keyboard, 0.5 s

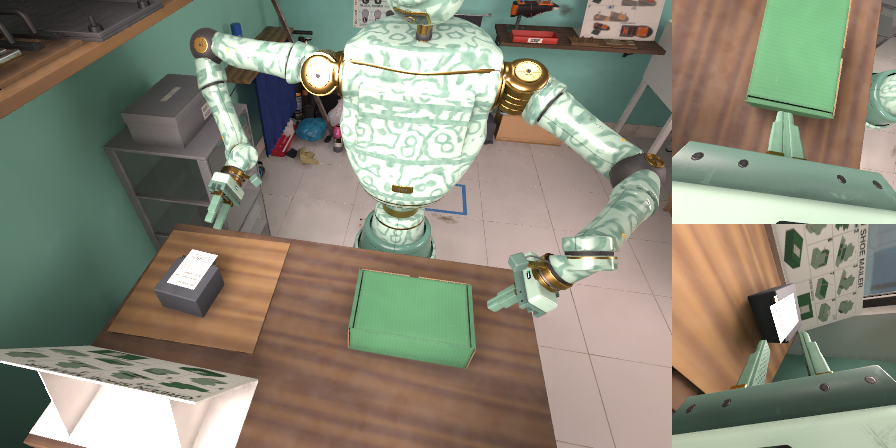R -334 705 734, -27 42 -86, -13 -91 -40, 41. L 319 677 449, -49 86 10, 20 1 98, 0. Base. Camera 838, -1 70 71, 100 1 0

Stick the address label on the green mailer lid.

R> a9 f27 s22 k9 j3 x10
